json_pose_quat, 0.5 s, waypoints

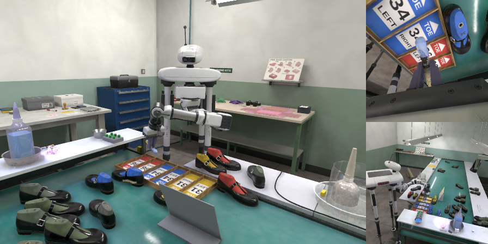R 555 -248 887, -26 -17 -95, 55 -84 0, 14. Base. Camera 1774 -180 1326, -97 8 -24, 8 100 2
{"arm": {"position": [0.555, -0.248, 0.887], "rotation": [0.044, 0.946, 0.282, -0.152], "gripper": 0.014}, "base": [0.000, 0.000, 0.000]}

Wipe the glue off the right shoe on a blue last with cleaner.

{"arm": {"position": [0.458, -0.366, 0.923], "rotation": [0.055, 0.945, 0.249, -0.203], "gripper": 0.000}}
